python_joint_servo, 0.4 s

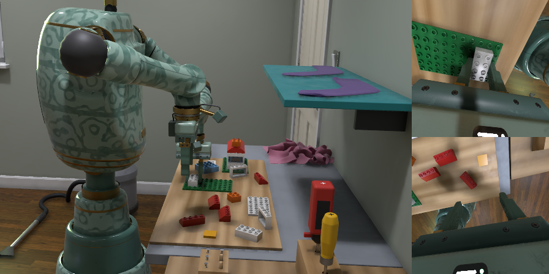R joints 117 78 -128 133 -125 88 -151, 324 -331 189, 1 0 -100, 0 -100 0, 75. L joints 60 14 -95 104 85 -104 34, 314 0 35, 1 0 -100, -100 2 -1, 31. Torso joints 382. Base. Camera 433 -1426 551, -6 97 -25, 100 6 2
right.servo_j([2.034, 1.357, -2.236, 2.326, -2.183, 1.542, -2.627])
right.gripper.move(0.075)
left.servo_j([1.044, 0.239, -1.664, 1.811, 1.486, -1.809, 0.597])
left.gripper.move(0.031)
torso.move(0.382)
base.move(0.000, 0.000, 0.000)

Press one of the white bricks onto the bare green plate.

right.servo_j([2.036, 1.358, -2.236, 2.328, -2.183, 1.545, -2.628])
left.servo_j([1.049, 0.235, -1.670, 1.813, 1.493, -1.819, 0.610])
left.gripper.move(0.046)
